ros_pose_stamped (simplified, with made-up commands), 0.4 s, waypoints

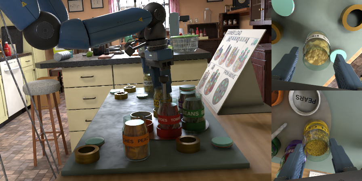R 549 9 106, 7 3 -100, -43 90 0, 49. L 512 387 103, 7 3 -100, -37 93 0, 69. Base. Camera 511 -881 290, -5 98 -20, 100 4 -7
right_pose: {position: {x: 0.5486, y: 0.0091, z: 0.1065}, orientation: {x: -0.223, y: 0.974, z: 0.007, w: 0.038}}
right_gripper: {position: 0.0492}
left_pose: {position: {x: 0.5120, y: 0.3868, z: 0.1027}, orientation: {x: -0.187, y: 0.982, z: 0.006, w: 0.037}}
left_gripper: {position: 0.0688}
base: {forward: 0.0000, left: 0.0000, turn_left: 0.000}

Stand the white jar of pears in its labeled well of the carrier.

right_pose: {position: {x: 0.5487, y: 0.0089, z: 0.1061}, orientation: {x: -0.218, y: 0.975, z: 0.008, w: 0.041}}
right_gripper: {position: 0.0654}
left_pose: {position: {x: 0.5117, y: 0.3868, z: 0.1031}, orientation: {x: -0.195, y: 0.980, z: 0.006, w: 0.036}}
left_gripper: {position: 0.0398}
base: {forward: 0.0005, left: -0.0005, turn_left: 0.000}
